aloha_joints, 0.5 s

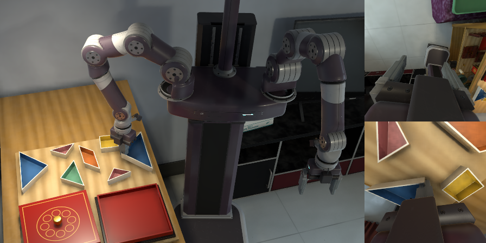R joints 98 56 43 105 -1 -24 -68, 32 -392 44, 0 0 -100, -50 -87 0, 3. L joints 14 27 24 103 0 26 -14, 417 275 261, 0 0 -100, 0 -100 0, 94. Torso joints 875. Base. Camera 1481 -241 1485, -75 4 -66, 2 100 4
[0.241, 0.471, 0.424, 1.791, 0.001, 0.456, -0.241, 1.00, 1.714, 0.970, 0.759, 1.832, -0.009, -0.422, -1.184, 0.03, 0.875, 0.000, 0.000, 0.000]

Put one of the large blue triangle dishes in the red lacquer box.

[0.240, 0.471, 0.424, 1.791, 0.001, 0.456, -0.241, 1.00, 1.466, 0.761, 0.747, 2.018, -0.014, -0.384, -0.676, 0.00, 0.875, 0.000, 0.000, 0.000]
